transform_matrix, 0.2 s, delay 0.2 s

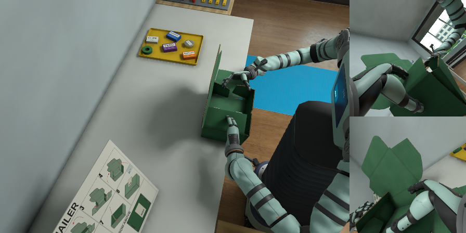R 452 -118 882, -3 100 -2, 100 3 3, 81, tips 18 -16 101, 18 88 105, 5 90 105. L 446 102 881, 25 -70 -67, -23 63 -74, 73, tips 12 3 105, 18 -82 105, 3 -82 105. Base. Camera 485 774 1812, 15 -58 -80, -96 -27 1
right matrix: -0.032 0.999 -0.029 0.452 0.020 0.029 0.999 -0.118 0.999 0.031 -0.021 0.882; gripper: 0.081; thumb: 0.018 -0.016 0.101; index: 0.018 0.088 0.105; middle: 0.005 0.090 0.105
left matrix: -0.940 -0.231 0.253 0.446 -0.343 0.629 -0.698 0.102 0.002 -0.742 -0.670 0.881; gripper: 0.073; thumb: 0.012 0.003 0.105; index: 0.018 -0.082 0.105; middle: 0.003 -0.082 0.105
base: 0.000 0.000 0.000

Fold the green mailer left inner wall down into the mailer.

right matrix: -0.049 0.998 -0.028 0.455 0.014 0.029 0.999 -0.120 0.999 0.049 -0.015 0.879; gripper: 0.080; thumb: 0.013 -0.010 0.103; index: 0.018 0.086 0.105; middle: 0.003 0.086 0.106
left matrix: -0.940 -0.231 0.253 0.446 -0.342 0.631 -0.696 0.102 0.001 -0.741 -0.672 0.880; gripper: 0.071; thumb: 0.013 0.004 0.104; index: 0.018 -0.081 0.105; middle: 0.004 -0.082 0.105
